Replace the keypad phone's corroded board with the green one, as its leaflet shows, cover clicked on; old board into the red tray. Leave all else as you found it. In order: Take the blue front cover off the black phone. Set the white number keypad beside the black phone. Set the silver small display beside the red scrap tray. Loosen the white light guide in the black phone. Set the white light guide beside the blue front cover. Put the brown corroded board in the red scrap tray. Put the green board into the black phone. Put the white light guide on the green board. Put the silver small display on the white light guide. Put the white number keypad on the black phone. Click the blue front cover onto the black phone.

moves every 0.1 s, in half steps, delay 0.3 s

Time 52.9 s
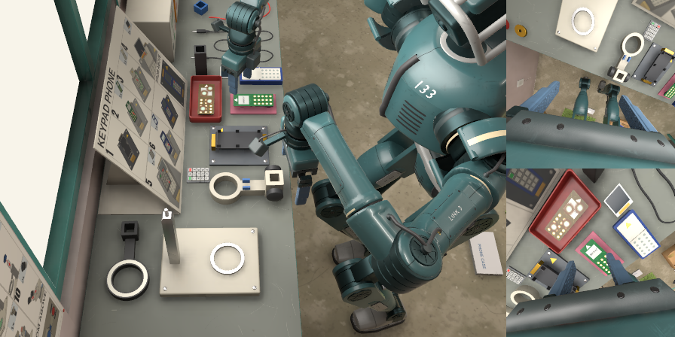C556 R504774503500600500546500589056e540713569 L530739408500600499481501598110e568700346

R528500502501466498500
R528502502501464498500
R526508501500466500500
R522532501500470500500
R517556501500476500500
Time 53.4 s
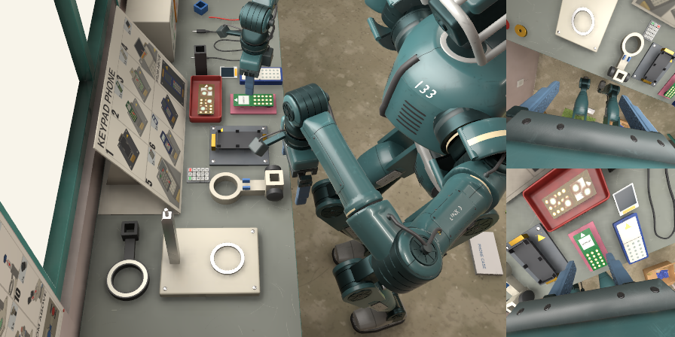C556 R512775503500600500514500599056e543714571 L530739408500600499481501598110e568700346

R511556501
R504540502500496500500
R500520500
R500508500
hold
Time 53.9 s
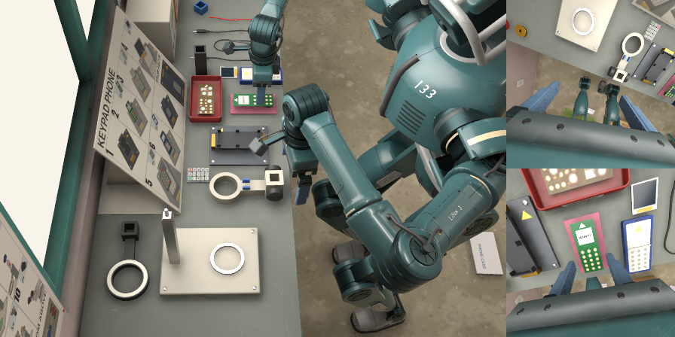C556 R516785504500600500496500600056e544718572 L530739408500600499481501598110e568700346

hold
R500514500
R501524498
R501520498
R500510500
hold
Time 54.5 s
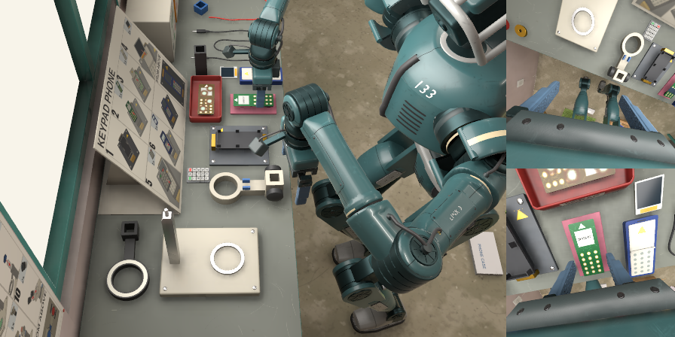C556 R516788504500600500496500600056e543719572 L530739408500600499481501598110e568700346

hold
R500500500500500500495
hold
R500500500500500500495
hold
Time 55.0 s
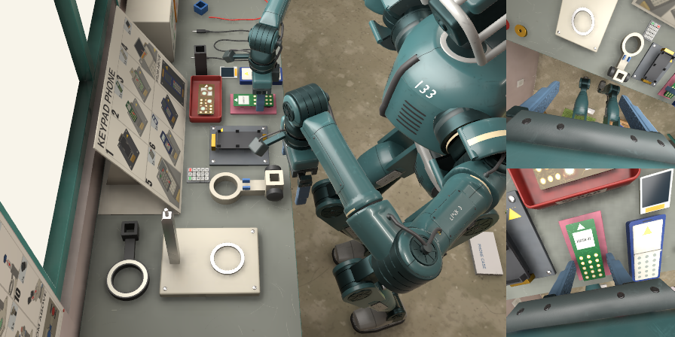C556 R516790504500600500496500600055e543720572 L530739408500600499481501598110e568700346

R500500500500500500495
hold
R500500500500500500495
hold
R500496500
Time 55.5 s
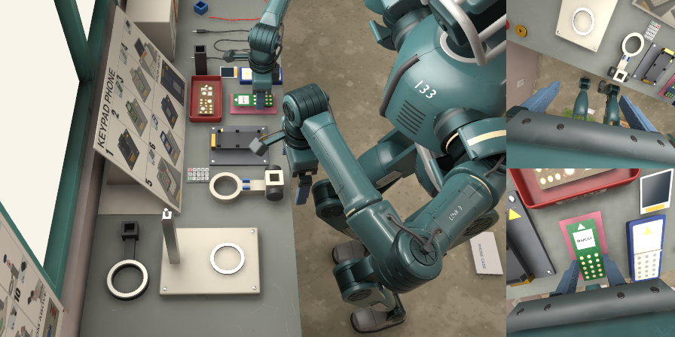C556 R516790504500600500496500600043e543720572 L530739408500600499481501598110e568700346

R501480498
R499462493
R492450470502500501500e477474478 Le500500500
R483448441
R476464414504500502500
R474486400505500503500
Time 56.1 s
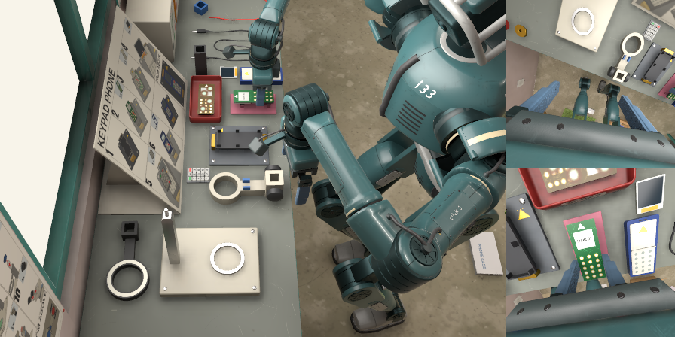C556 R515783501500600500496500600042e542717570 L530739408500600499481501598110e568700346

R473498391
R475502396504500502500
R481514423
R487522452501500503500
R492518479
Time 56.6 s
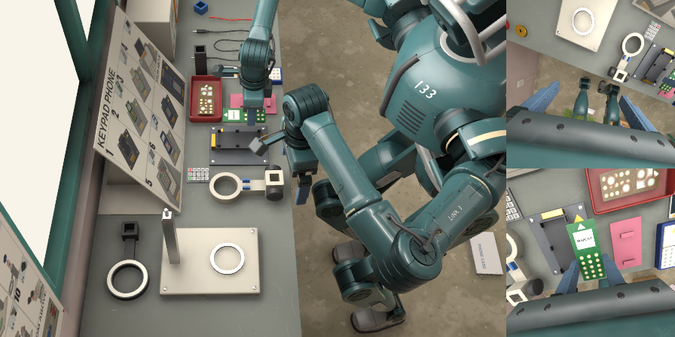C556 R508779475499600505496495600042e525715546 L530739408500600499481501598110e568700346

hold
hold
R500500500
hold
R500508500
R502518501500502500500
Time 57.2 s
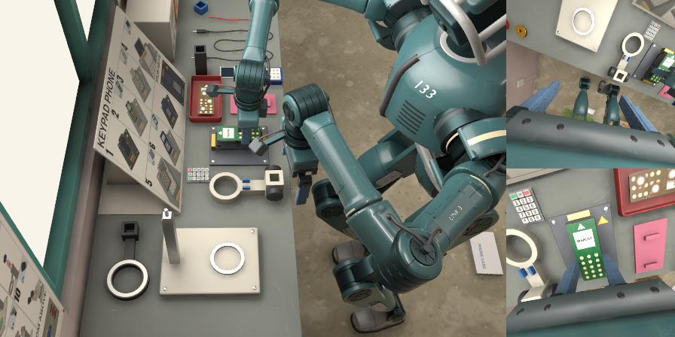C556 R507782469498600505496495600042e522716539 L530739408500600499481501598110e568700346

R502516501
R500510500
R501504498
R503502497
R503502497
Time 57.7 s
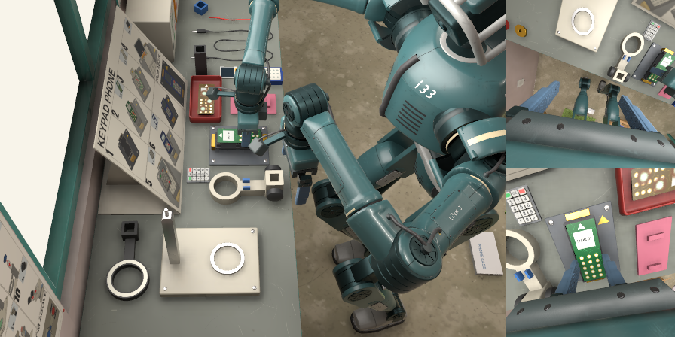C556 R507785469498600505497495600042e522718539 L530739408500600499481501598110e568700346

R503504499
R500508500495500496500
R500510500489500495500
hold
hold
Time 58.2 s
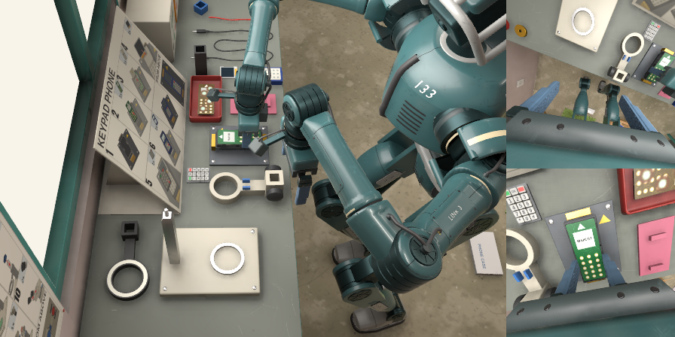C556 R507786468499600504497496600042e522719539 L530739408500600499481501598110e568700346

hold
R500500500500500500511
hold
hold
hold
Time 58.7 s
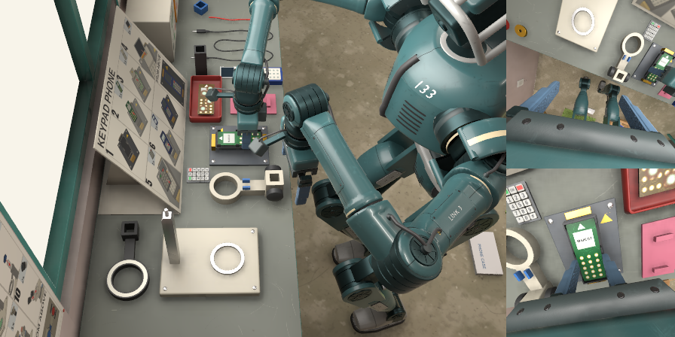C556 R507787468500600500497500600049e523720541 L530739408500600499481501598110e568700346

R500496500
R500476500e499482502
R502454505e503472508
R507444532e514468533
R514446561499500497495
R520466586
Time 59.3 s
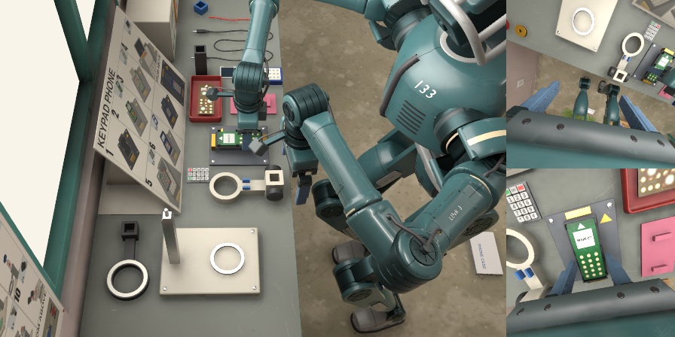C556 R507783468500600500497500600053e523716541 L530738408500600499481501598110e568700346

R522486600500500500500
R524500606
R525502604
R524502606
R524502606
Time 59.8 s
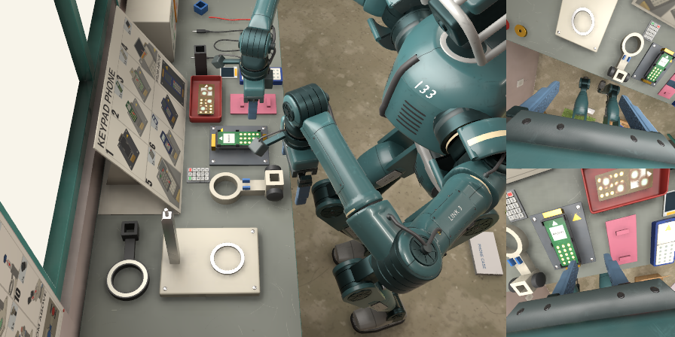C556 R512774488500600499497501600048e535714563 L530739408500600499481501598110e568700346

R524502606
R525506604
R520530586
R515552568
R508554539
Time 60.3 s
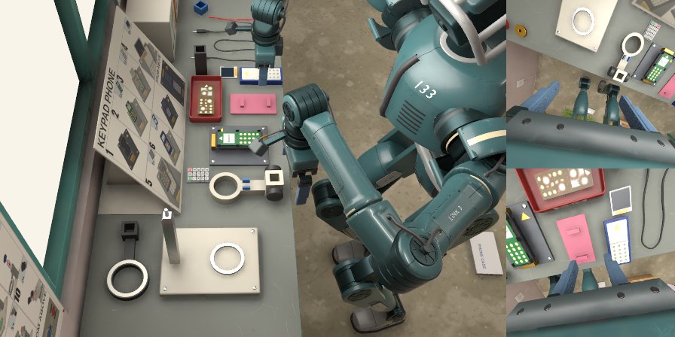C556 R518775516500600499497501600048e559716583 L530739408500600499481500598110e568700346

R503540512502498501500
R500520500
R500506500500500500500
hold
hold
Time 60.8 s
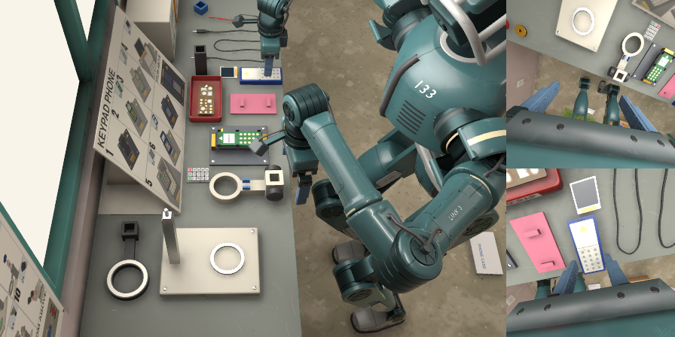C556 R521786528500600500496500600048e567719587 L530739408500600499481501598110e568700346

R498508499
R498518499
R500522500
R500520500
R500514500
